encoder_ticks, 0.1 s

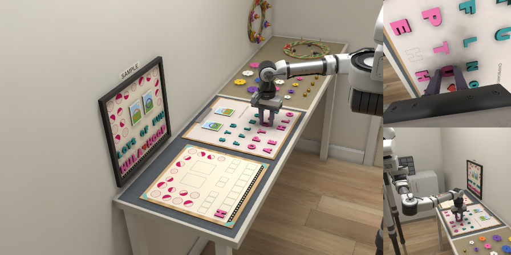R joints 88 81 -98 114 -102 87 -64, 624 -222 15, -1 -1 -100, 100 1 -1, 29. Torso joints 653. Base. Camera 135 1134 929, 44 -72 -54, -87 -48 -7
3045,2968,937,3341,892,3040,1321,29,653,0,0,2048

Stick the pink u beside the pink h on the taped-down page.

3044,2979,952,3353,908,3051,1331,23,653,0,0,2048
